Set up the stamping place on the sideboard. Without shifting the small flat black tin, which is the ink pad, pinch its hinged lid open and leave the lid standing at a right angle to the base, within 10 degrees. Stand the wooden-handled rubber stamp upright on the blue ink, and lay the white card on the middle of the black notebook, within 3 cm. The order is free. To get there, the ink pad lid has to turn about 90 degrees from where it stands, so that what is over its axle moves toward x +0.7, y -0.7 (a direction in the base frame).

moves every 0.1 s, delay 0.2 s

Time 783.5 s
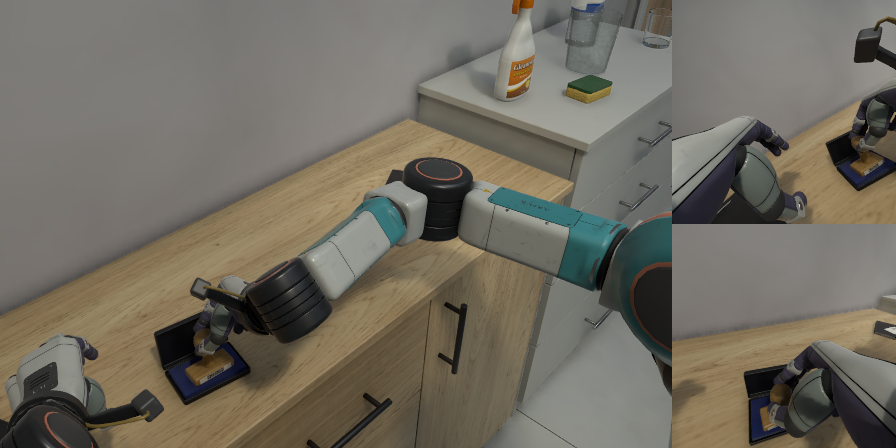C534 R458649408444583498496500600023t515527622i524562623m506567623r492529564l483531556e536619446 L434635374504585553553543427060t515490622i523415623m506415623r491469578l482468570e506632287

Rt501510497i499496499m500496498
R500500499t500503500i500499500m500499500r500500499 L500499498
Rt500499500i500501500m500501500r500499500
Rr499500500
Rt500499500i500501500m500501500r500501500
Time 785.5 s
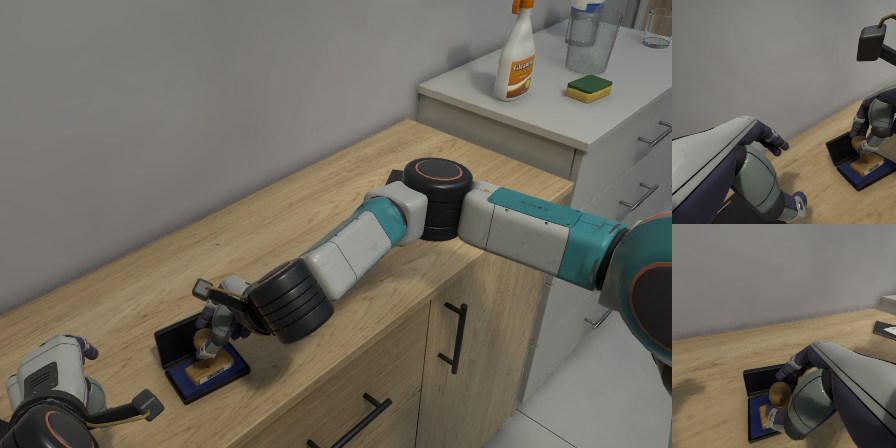C534 R459648408444583498495500600036t515522622i524573623m506572623r492531578l481532570e536619446 L434635374504585553553543427060t515490622i523415623m506415623r491469578l482468570e506633287

R529469504t500492500i500508500m500508500e513475514 L500499500
R534469506t500490500i499510500m500510500e519465517
R535471507t500491500i499508500m500509500e522461516
R530476507e520467513
R521482505e516476508 L500500500
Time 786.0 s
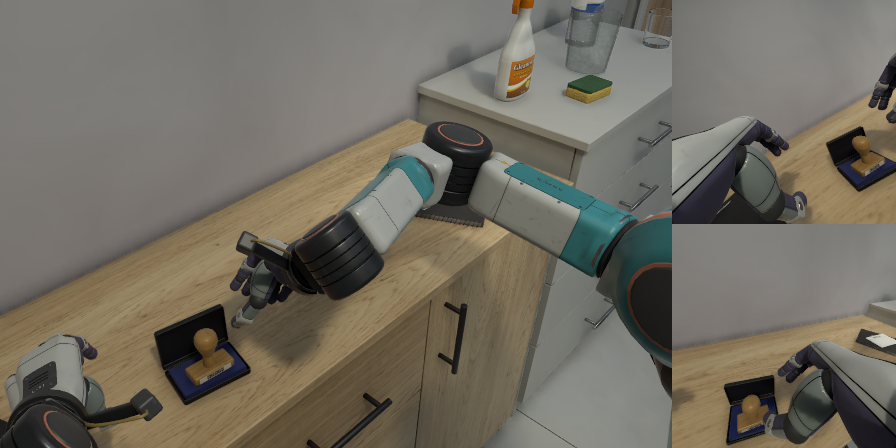C534 R473633410443582497495500600053t515514622i524582623m506582623r491531578l481532570e542608452 L434635374504585553553543427060t515490622i523415623m506415623r491469578l482468570e506632287

R511491503 L500500501
R504497502
L500499501
hold
hold
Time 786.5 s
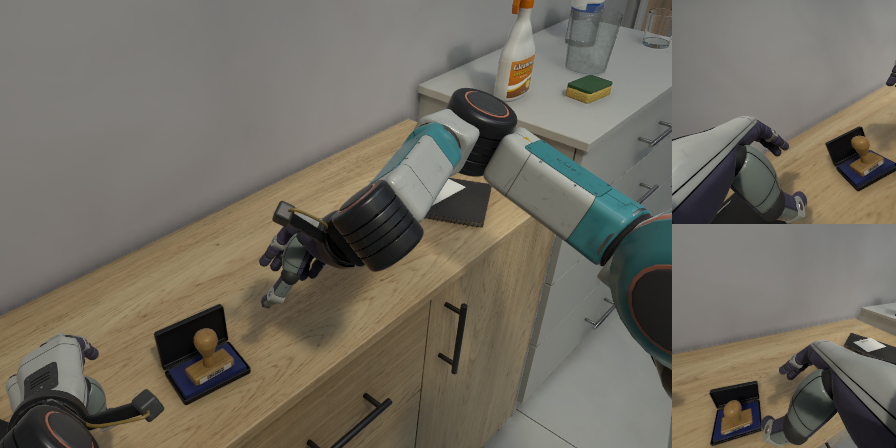C534 R481627412444583498496500600061t515510622i523585623m506586623r491531578l481532570e549598457 L434635374504585553553543427060t515490622i523415623m506415623r491469578l482468570e506633287

hold
R500500498 L501499498
R499500498
hold
hold
hold
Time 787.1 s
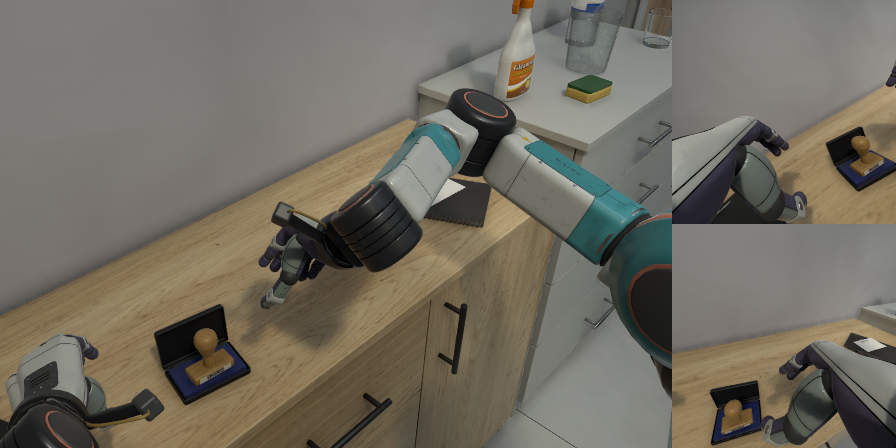C534 R480627411444583498495500600061t515510622i523585623m506586623r491531578l481532570e549598456 L434635374504585553553543427060t515490622i523415623m506415623r491469578l482468570e506633287

hold
hold
hold
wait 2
L501499500
hold
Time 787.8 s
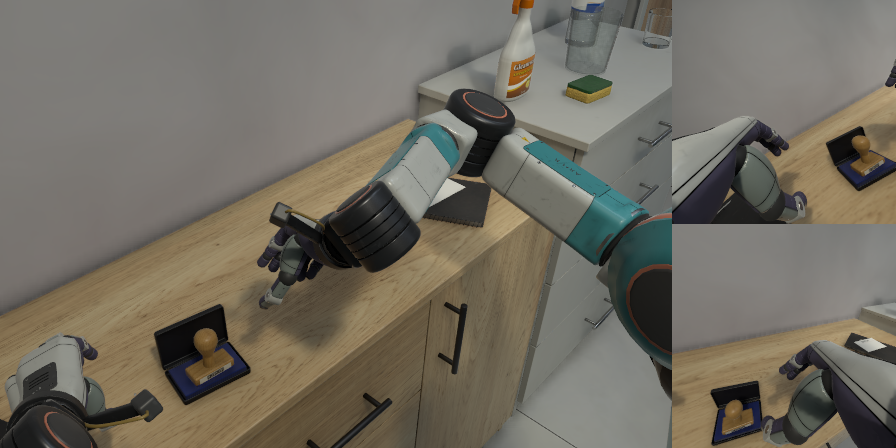C534 R480628412444583498496500600061t515510622i523585623m506586623r491531578l481532570e549598456 L434635374504585553553543427060t515490622i523415623m506415623r491469578l482468570e506633287

R500500499
L500499499
R500499499
hold
hold
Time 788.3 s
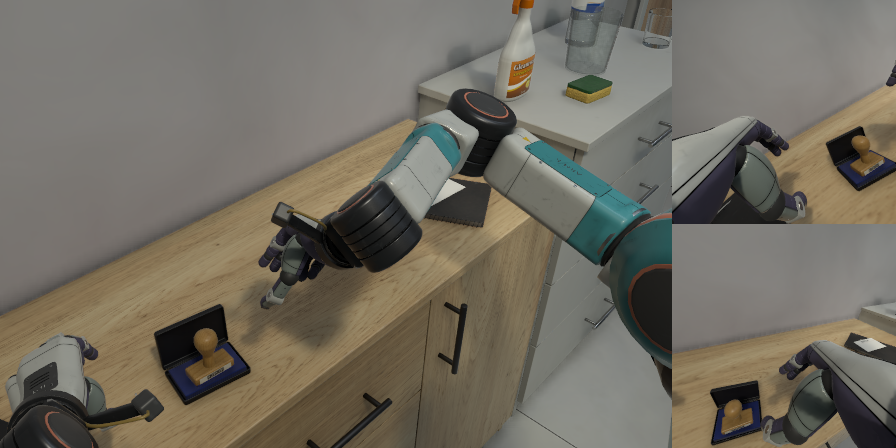C534 R480627412444583497495500600061t515510622i523585623m506586623r491531578l481532570e549598456 L434635374504585553553543427060t515490622i523415623m506415623r491469578l482468570e506633287

hold
R502499501 L501499501
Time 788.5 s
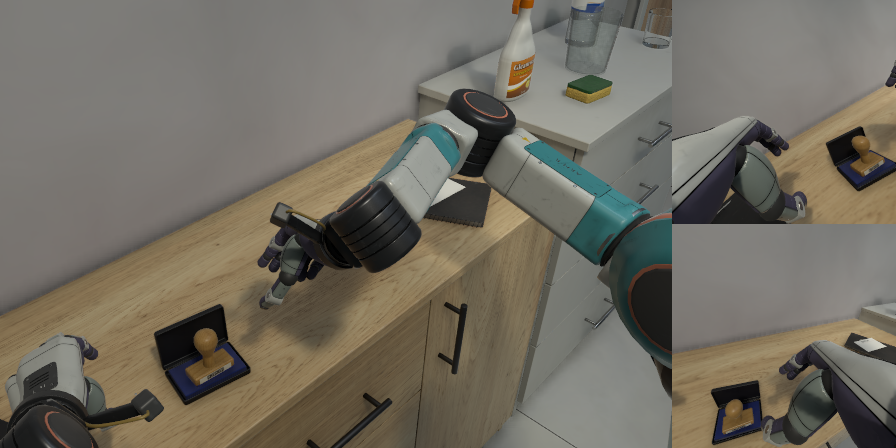C534 R480627411444583497495500600061t515510622i523585623m506586623r491531578l481532570e549598456 L434635374504585553553543427060t515490622i523415623m506415623r491469578l482468570e506633287

hold
hold
hold
R500500500
hold
hold
hold
hold
R500499500 L500500500
L500500501
R501499500
hold
hold
hold
hold
hold
hold
hold
hold
hold
hold
hold
hold
hold
hold
hold
R501499499 L501499499
hold
L500500498
hold
hold
L500499500
hold
L501499501
hold
hold
hold
hold
hold
hold
hold
hold
hold
R501499500
hold
R500500501 L500500501
hold
hold
hold
L500499500
hold
L501499499
hold
hold
hold
hold
R500499500
hold
hold
hold
hold
hold
hold
L501499500
hold
hold
R500500499 L500499499
hold
hold
hold
hold
R501499501 L501499501
hold
hold
hold
hold
hold
hold
hold
hold
hold
R500500500 L500500500
R501500501 L500500501
hold
hold
hold
hold
R500499499
hold
hold
hold
hold
hold
hold
hold
hold
hold
hold
hold
hold
R500500500 L500499500
R500500499 L500500499
R500499499 L500499499
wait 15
L501500502
hold
hold
hold
hold
hold
L500499499
done
